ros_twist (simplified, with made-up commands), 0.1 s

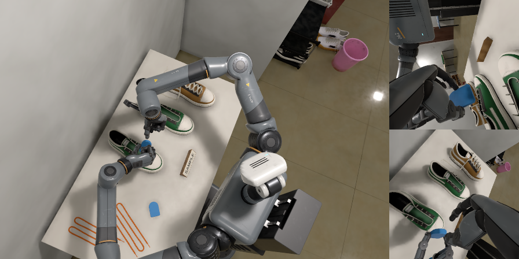R 485 -47 273, -14 56 -81, -6 -82 -56, 16, tips 17 24 124, 25 68 125, 6 44 75, -13 40 67. L 475 4 224, 37 -77 -52, 89 45 -2, 24, tips 17 -18 124, 26 -71 125, 6 -45 63, -14 -43 56. Base. Camera 227 271 1452, 9 -34 -93, -84 -53 11

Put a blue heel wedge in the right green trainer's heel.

right_twist: {linear: {x: 0.000, y: 0.000, z: 0.000}, angular: {x: 0.00, y: 0.00, z: 0.00}}
right_gripper: {position: 0.016}
right_thumb: {thumb_x: 0.000, thumb_y: 0.000, thumb_z: 0.000}
right_index: {index_x: 0.000, index_y: 0.000, index_z: 0.000}
right_middle: {middle_x: 0.000, middle_y: 0.000, middle_z: 0.000}
right_ring: {ring_x: 0.000, ring_y: 0.000, ring_z: 0.000}
left_twist: {linear: {x: 0.000, y: 0.000, z: 0.000}, angular: {x: 0.00, y: 0.00, z: 0.00}}
left_gripper: {position: 0.009}
left_thumb: {thumb_x: 0.000, thumb_y: 0.000, thumb_z: 0.000}
left_index: {index_x: 0.000, index_y: 0.000, index_z: 0.000}
left_middle: {middle_x: 0.000, middle_y: 0.000, middle_z: 0.000}
left_ring: {ring_x: 0.000, ring_y: 0.000, ring_z: 0.000}
cmd_vel: {linear: {x: 0.000, y: 0.000}, angular: {z: 0.00}}
